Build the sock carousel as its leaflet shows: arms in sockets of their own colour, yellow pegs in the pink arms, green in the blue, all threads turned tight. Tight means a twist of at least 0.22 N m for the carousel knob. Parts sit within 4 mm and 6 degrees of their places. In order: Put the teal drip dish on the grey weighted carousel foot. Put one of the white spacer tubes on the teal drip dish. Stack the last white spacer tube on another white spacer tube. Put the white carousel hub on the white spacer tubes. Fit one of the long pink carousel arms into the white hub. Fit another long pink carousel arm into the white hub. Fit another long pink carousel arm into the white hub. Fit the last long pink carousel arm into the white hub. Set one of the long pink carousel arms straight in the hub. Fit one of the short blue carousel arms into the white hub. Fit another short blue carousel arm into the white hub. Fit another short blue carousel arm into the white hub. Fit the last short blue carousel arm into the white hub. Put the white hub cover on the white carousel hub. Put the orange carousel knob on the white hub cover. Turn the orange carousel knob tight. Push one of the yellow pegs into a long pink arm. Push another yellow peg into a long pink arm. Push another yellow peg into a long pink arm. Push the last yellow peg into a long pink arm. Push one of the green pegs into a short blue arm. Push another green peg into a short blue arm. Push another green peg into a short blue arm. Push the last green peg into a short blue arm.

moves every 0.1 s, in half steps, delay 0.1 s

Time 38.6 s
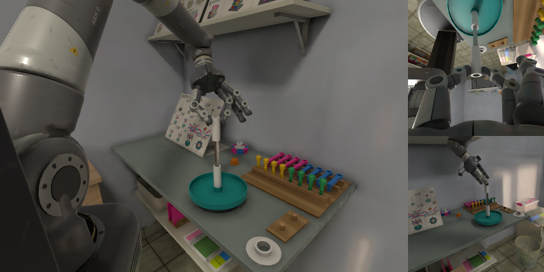C519 R509543407515582444598494519017t500479675i530595676m500519677r470595676e458454361

R498576500
R500564500
R500550498
R500530500
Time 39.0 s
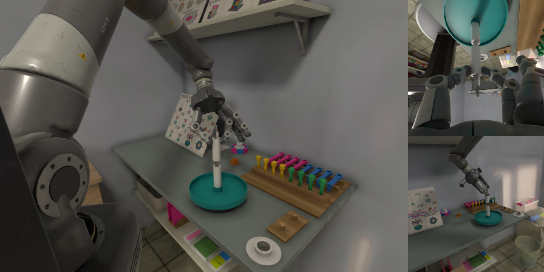C519 R509559407515582444598495519017t500479675i530595676m500519677r470595676e460458366

R500514500
R500506500
R500502500502500500500
hold
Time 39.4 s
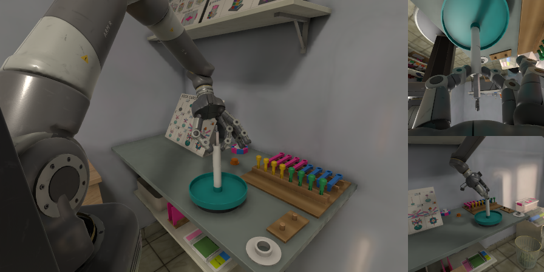C519 R509564407515582445598494519017t500479675i530595676m500519677r470595676e460460367

hold
R500500500t500513496m500479492
Rt500499500m500499500
R500498498t500499500m500501500
R500496500t500498500m500502500
R498492504t500497500m500503500
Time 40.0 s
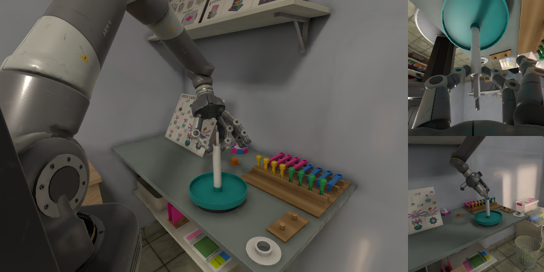C519 R509563407515582445598494519021t500477675i530595676m500521678r470595676e460459367

R496486510t500492500i500509496m500508500r500508496
R496478520t500490500i500519490m500509500r500517491
R499472532504504500500t500493500i500520488r500517490
R503478548512510502500i500516489m500503500r500516489
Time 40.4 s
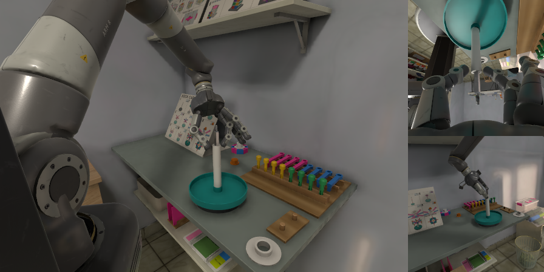C519 R508560409515582446598494519034t500471675i530604672m500528678r470603672e460459367

R509492564518514502500i500512491r500514490
R520510580528518503500i500509493
R528526589536524503500r500506495
R536534589542526501500t500499500i500502498
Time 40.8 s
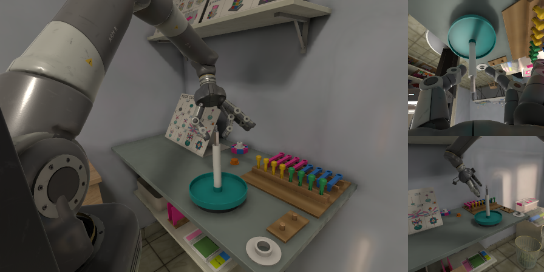C519 R510559423509589456599494508041t500467675i530622659m500531678r470622659e463463370

R538538589546526497500i500501499
R542536585546526495500i500501499r500504496
R546536581546524495500
R552536579546524491500
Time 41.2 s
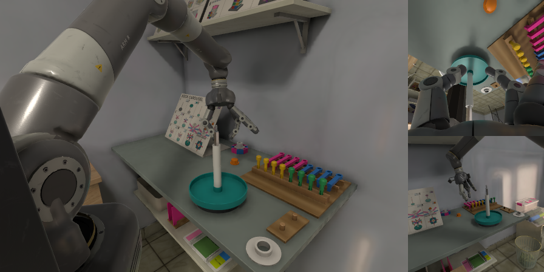C519 R519567443504599484599493486041t500466675i530624657m500531678r470621660e470468373

R554536577546526489500e522502494
R554534577546526487500
R556534579546528485500
R554536585544528481500
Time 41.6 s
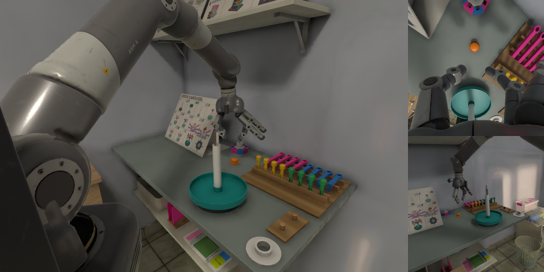C519 R531575462512598514594494465041t500466675i530624657m500531678r470622660e475470373

R548536591542526481500
R536536597540524479500
R526538601536520479500
R510536598528514481500
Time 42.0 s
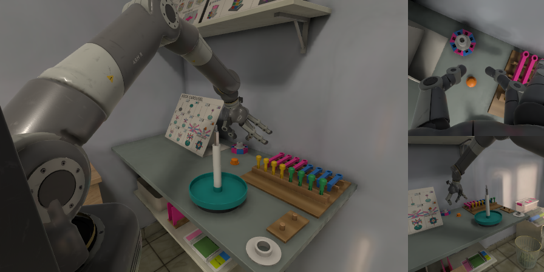C519 R542583482529588537584495445041t500466675i530624657m500531678r470622660e473480381

R502530586522510486500
R495520562516506490500
R493512538510502494500
R492506520
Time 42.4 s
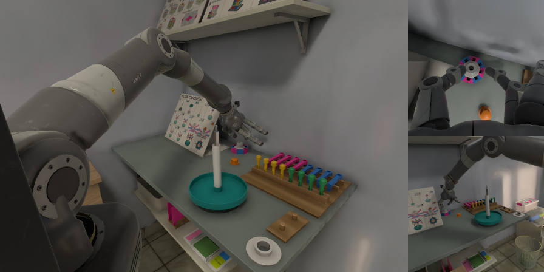C519 R544589500541578547578496438041t500466675i530624657m500531678r470622660e468495390

hold
hold
hold
R502498500
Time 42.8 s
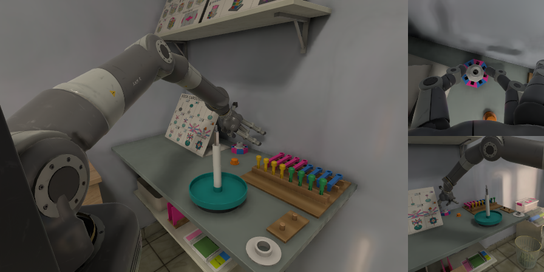C519 R543590503542577548578496438041t500466675i530624657m500531678r470622660e467497392

hold
R502506498
R502518498
R504530498500502498500
R504538500
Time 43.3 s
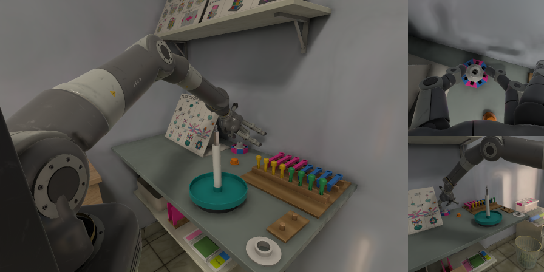C519 R543592503542577549578496438041t500466675i530624657m500531678r470622660e467498392

R500536500
R500526500
R500514500
hold
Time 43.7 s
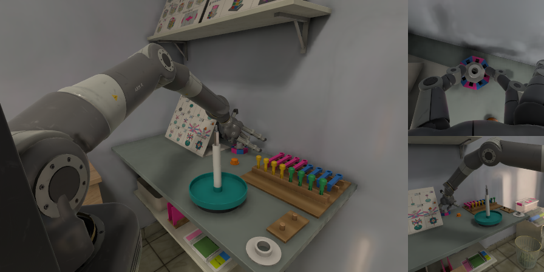C519 R544599503543576548578496437041t500466675i530624657m500531678r470622660e467503393

R500500500
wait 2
Rt500504500m500496500r500503497
hold
Rm500496500
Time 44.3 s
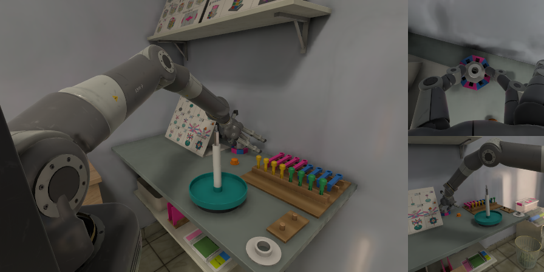C519 R544600503543576548578496437040t500467675i530624657m500530678r470622660e467504394

Rt500504500m500496500
Rt500504500m500496500
Rm500496500
Rt500504500m500496500
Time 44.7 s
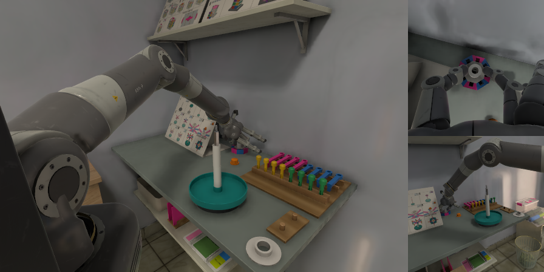C519 R544600503543576548578496437030t500472675i530624657m500525678r470621660e467504394

Rm500496500
Rt500499500m500500501
Rt500508497i500497503m500486495r500502498
Rt500519493i500493506m500471487r500498501
Rt500526489i500493506m500461479r500495504
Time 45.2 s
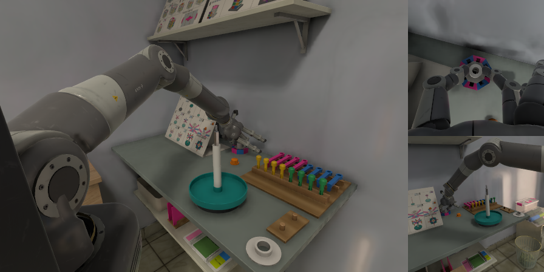C519 R544600503543576548578496437022t500475675i530622660m500520677r470619662e467504394

R500496500i500492506m500464481r500494505
R500490500t500526489i500492506m500463481r500495503
R500480496i500492506r500496503
R500468490500498502500i500492505r500497502
